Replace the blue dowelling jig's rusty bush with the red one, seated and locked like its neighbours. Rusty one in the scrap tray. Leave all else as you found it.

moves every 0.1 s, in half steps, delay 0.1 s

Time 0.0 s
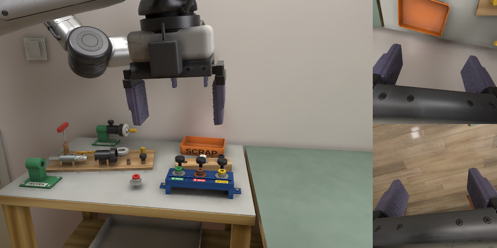C518 R499526334508600506598493482094e426497292 L505539471504600494401505513094e440509425

hold
R500494500 L500494500
R500482500e500482500 L500482500e500482500
R500464500e500464500 L500466500e500464500
R501452498e500454500 L503452499e500454500
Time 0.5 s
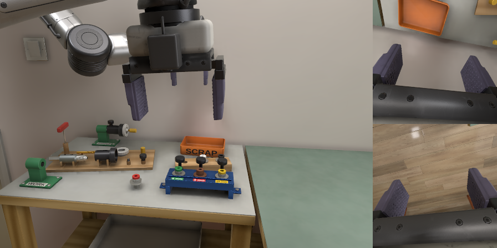C518 R499523334508600506598493482094e426496292 L505536471504600494401505513094e440508425

R500446500e503454499 L500446500e503454499
R500452500e503456499 L500450500e503456499
R500458500e500458500 L500460500e500460500
R500462500e500460500 L500462500e499460502
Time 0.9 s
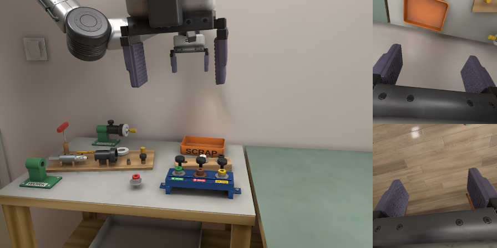C518 R499512334508600506598493482094e426486292 L506525471504600494401505513094e440498425

R500462500e500460500 L499462502e499460502
R502472501e497462501 L500470500e497462501
hold
hold
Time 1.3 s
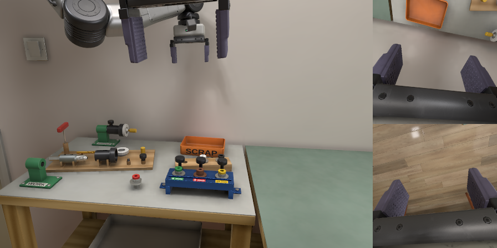C518 R499505334508600506598493482094e426477292 L505518471504600494401505513094e440489425

hold
R500496500
hold
hold
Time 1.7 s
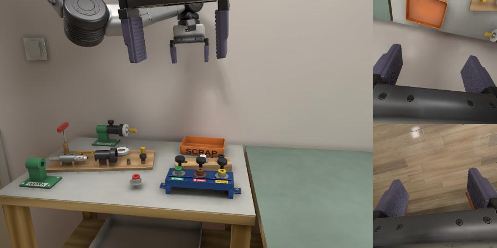C518 R499506334508600506598493482094e426477292 L505519471504600494401505513094e440489425

L501500503501498498500
L500502507501496496500e493508507
L498504511503494492500e484520516
L497504515504492488500e475530522
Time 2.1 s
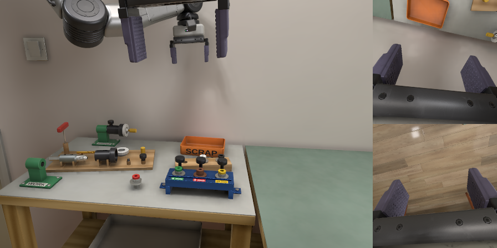C518 R499505334508600506598493482094e426477292 L505519472507600495401507512094e439490426

L496504517503490485500e468538529
L494504515503490482500e458546536
L492506509502492480500e447550541
L488506496500494476500e437554546
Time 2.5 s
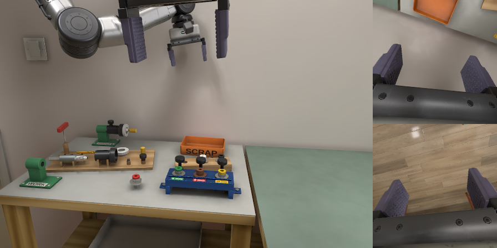C518 R499505334508600506598493482094e426477292 L504520475520598498402520505094e429500434

L484508481495498475500e426554551
L475510463490502479500e417552557
L462514442485506483500e407548560
L448518420480510486500e401544563
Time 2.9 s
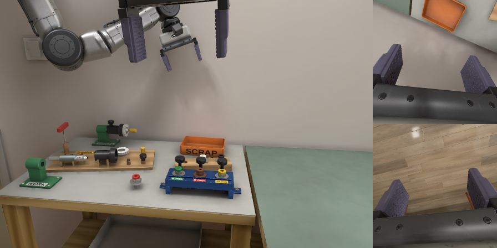C518 R499505334508600506598493482094e426477292 L499522468535593493407536503094e412511445

L431524403474516492500e395536564
L411528390467520499500e392526564
L390528381463522508500e392518564
L368528377460522519500e394508563
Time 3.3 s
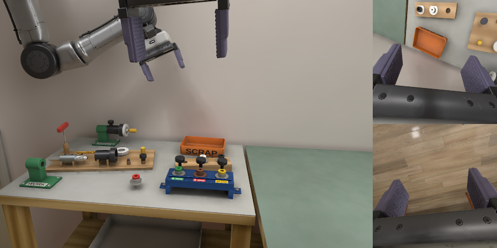C518 R499505334508600506598493482094e426477292 L484526448536589472408539507094e395516455

L353522382459522525500e399500559
L346514391460522530500e405494553
L346504403463520533500e415490549
L353496418466518535500e426486544
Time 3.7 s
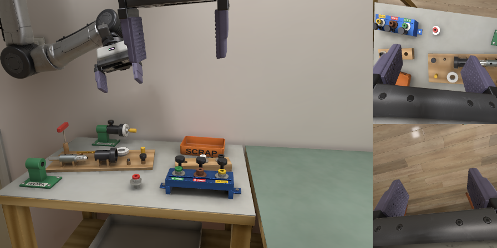C518 R499506334508600506598493482094e426477292 L450530422510580442403522513094e369516469

L369490436472516534500e439484538
L388486452477512530500e451484532
L415486465484510523500e464486524
L444490479489506516500e478492514
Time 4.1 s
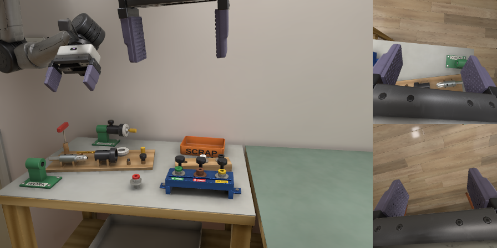C518 R499506334508600506598493482094e426477292 L425528410488569429402503520094e358513476

L475494490
L492498497498502503500
hold
hold
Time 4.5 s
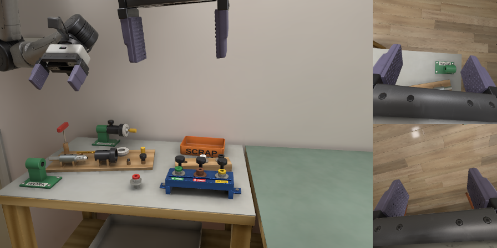C518 R499505334508600506598493482094e426477292 L422527409484567427402500521094e357512477

L502500501
hold
R499500502 L502500501500500500492
R490500510
R481502524500502500492 L500500500500500500470
R464504548499502502500
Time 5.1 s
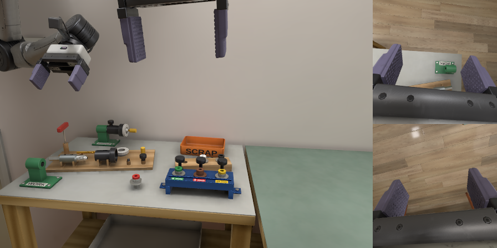C518 R498505335508600506598493482094e426477292 L422527409484567427402500521094e357512477

R448506568499504502486 L500500500500500500460
R438514583498504503500 L500498500500500500461
R434522585499504504493 L500500500500500500462
R436532585501504503500 L500500500
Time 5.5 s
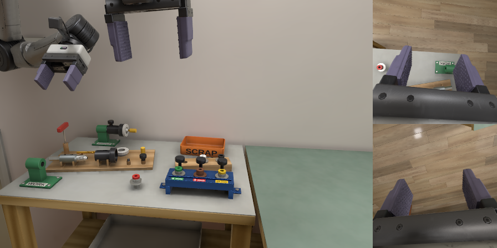C518 R489507348507600504598494480080e424482296 L422527409484567427402500521062e357513477

R437542581499504502493
R442552577498504503500e483536539
R444562573498504503494
R450572565499506502500
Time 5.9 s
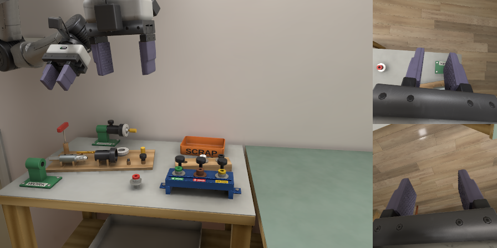C518 R475515365505600503597496477068e420491305 L422527409484567427402500521033e357512477

R451578561501504503494
R457584555499504504500
R462588552498504503494e472530537
R461594549499504502500e473528535
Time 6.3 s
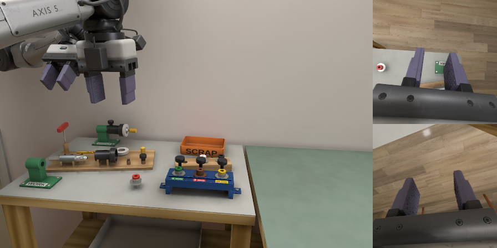C518 R464534379503600502596498473051e413501316 L422527409484567427402500521033e357512477

R466596542499504502494
R468600539499506502500e454538553
R472598537499506502495e437544571
R473594535499508502500e428544579
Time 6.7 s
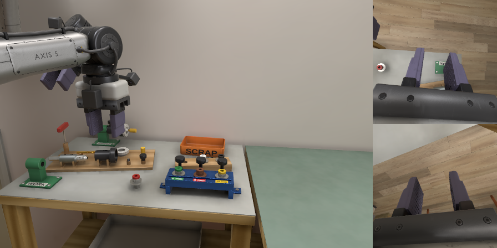C518 R458552387502600501595499470044e407506322 L422527409484567427402500521033e357512477

R479584527499512502500e433534580
R486558517500516500500e448522561
R492534509500516500500e468510539
R499514502500512500500e486504517
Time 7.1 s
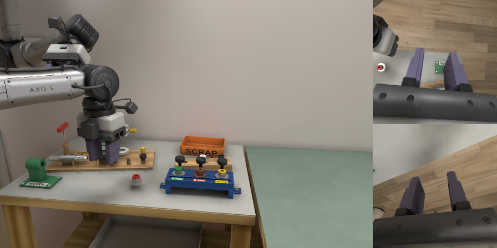C518 R453569393500600500593500463039e394513338 L422527409484567427402500521033e357512477

hold
hold
hold
B503500502
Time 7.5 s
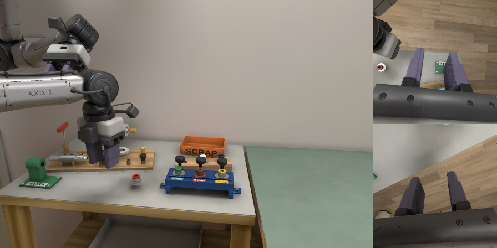C518 R453571394500600500591500458039e392513340 L422527409484567427402500521033e357512477

B511500507
B524500514
B538499522
B549499529
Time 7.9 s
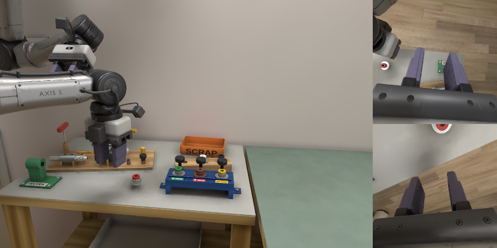C518 R461571396500600500592500461039e403513340 L430527410487567427402500518033e363512475

B557498534
B563496537
B565494539
B563492538
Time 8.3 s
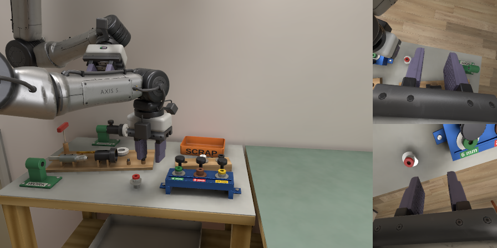C518 R487571402500600500596500471039e434513341 L454527413495567426400500507033e380512471

B558491535
B550491531
R497500501 B539492524
B527494517
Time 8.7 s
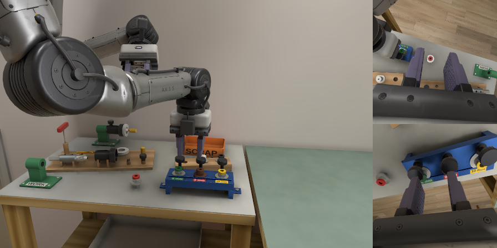C518 R507571407500600500598500479039e456513341 L473527415501567426400500499033e392512467

B514497509
hold
hold
hold
